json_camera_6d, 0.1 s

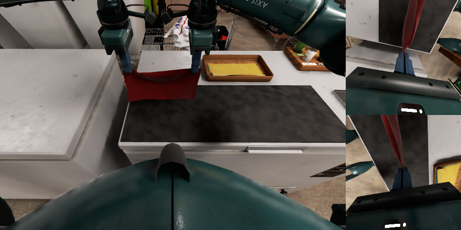R 68 -146 457, 0 62 79, 2 -79 62, 2. L -139 -146 458, 0 62 79, -1 79 -62, 2. Base. Head 0 52. Camera 1288, 0 -61 -79
{"right": {"position": [0.068, -0.146, 0.457], "rotation": [-1.000, -0.014, 0.013, 0.019, -0.786, 0.618], "gripper": 0.002}, "left": {"position": [-0.139, -0.146, 0.458], "rotation": [1.000, 0.007, -0.004, -0.008, 0.787, -0.616], "gripper": 0.002}, "base": [0.000, 0.000, 0.000], "head": [-0.002, 0.909]}

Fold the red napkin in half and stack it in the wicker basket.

{"right": {"position": [0.068, -0.146, 0.457], "rotation": [-1.000, -0.014, 0.012, 0.018, -0.786, 0.618], "gripper": 0.000}, "left": {"position": [-0.138, -0.146, 0.458], "rotation": [1.000, 0.007, -0.004, -0.008, 0.788, -0.616], "gripper": 0.000}, "base": [0.000, -0.008, 0.000], "head": [-0.001, 0.909]}
